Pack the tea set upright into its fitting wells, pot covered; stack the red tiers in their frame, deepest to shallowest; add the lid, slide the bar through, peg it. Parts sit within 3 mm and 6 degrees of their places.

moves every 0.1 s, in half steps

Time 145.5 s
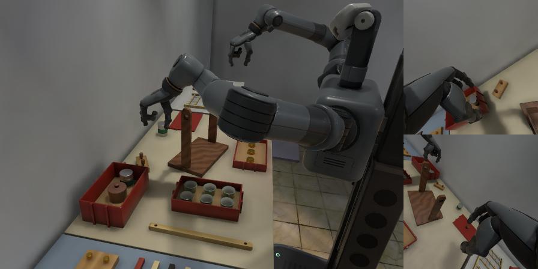C527 R544579566501600500400501493028t517516623i526577625m506544575r487541567e653557574 L467608469500600500599500485037t516490624i527417625m506456575r487460567e522558378

L492534595502512500500e458510576
L494534595500510500500e465508577
L494532597500510502500e469512581
L492534597502510502500e473518583
L492534597502510502500e479520582
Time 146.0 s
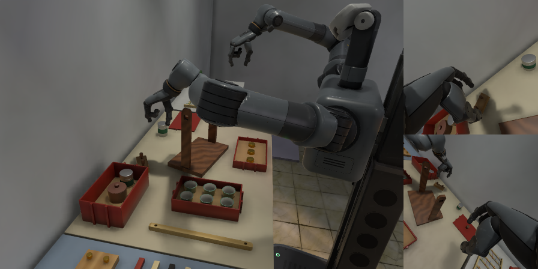C527 R544579566501600500400501493028t517516623i526577625m506544575r487541567e653557574 L465618496501600499597499475037t516490624i527417625m506456575r487460567e512561400

L492534597502510502500
L492534597502510502500
L492532595502510500500
L492532597500510500500
L492534597500510502500e513530597
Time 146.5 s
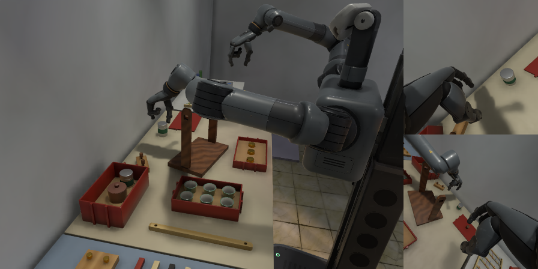C527 R544579566501600500400501493028t517516623i526577625m506544575r487541567e653557574 L464627520501600500594499467037t516490624i527417625m506456575r487460567e510569426

L492534597502510502500e521532599
L490532595502510502500e531538598
L492534591502510502500e541542601
L493532581502510502500
L495532553
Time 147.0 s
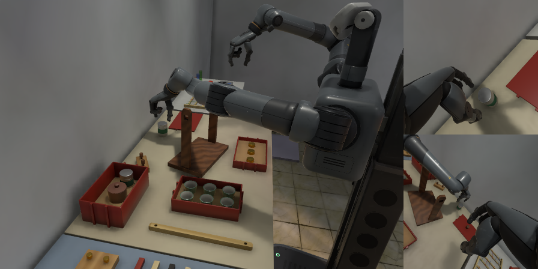C527 R544579566501600500400501493028t517516623i526577625m506544575r487541567e653557574 L462638548501600500590499457037t516490624i527417625m506456575r487460567e521580454

L496530522502502502500
L494516505
L496504498
hold
hold
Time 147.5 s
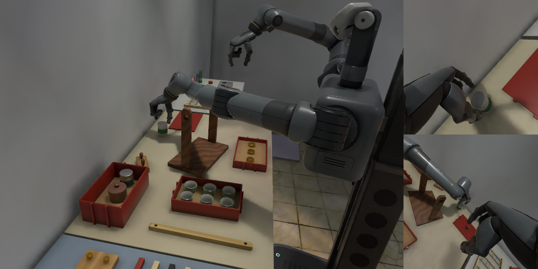C527 R544579566501600500400501493028t517516623i526577625m506544575r487541567e653557574 L462642551500600500590500456037t516490624i527417625m506456575r487460567e524584458

hold
hold
hold
hold
L498512500
L498526500t501497500i500502500
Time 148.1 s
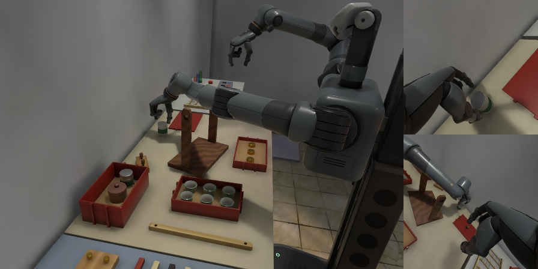C527 R544579566501600500400501493028t517516623i526577625m506544575r487541567e653557574 L462643551500600501590500456037t516490624i527417625m506456575r487460567e524584458

L500532498t500491500i499508500
L498526498t500488500i499511500
L500516500t500499500i500501500
Lt501497499i500503499m500500499r500500499
Lt501493499i499508498m500500497r500500497
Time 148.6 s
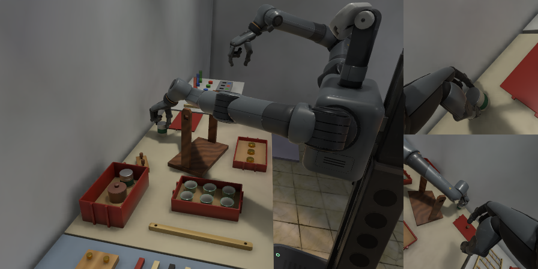C527 R544579566501600500400501493028t517516623i526577625m506544575r487541567e653557574 L462648551500600500590500456026t517483624i526424625m506456575r487460567e525588459

Lt501486498i499515497
Lm500500497r500500497
Lt501487498m500500497r500500497
Lm500500497r500500497
Lt502487498m500500497r500500497
